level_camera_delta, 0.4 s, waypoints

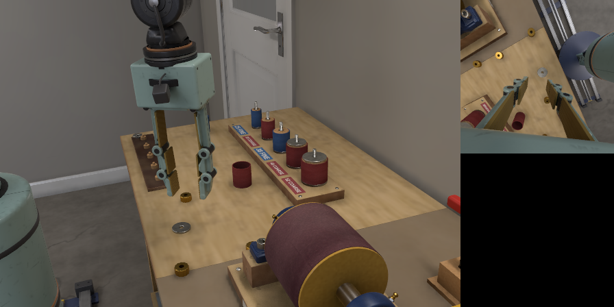R -106 408 788, 2 100 2, -95 1 31, 54. Base. Camera 1300, -3 41 91, 100 6 0

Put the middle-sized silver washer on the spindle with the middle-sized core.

R479503482498500502500 B500500500
